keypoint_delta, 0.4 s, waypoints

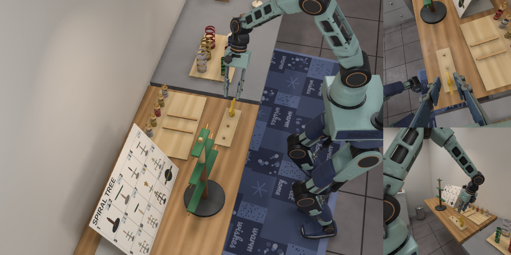R 90 1475 1280, -13 90 -41, -95 0 30, 36. Base. Camera 2435, -4 80 60, 100 5 0

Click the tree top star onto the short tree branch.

R504525511499500502499500503 B500500500
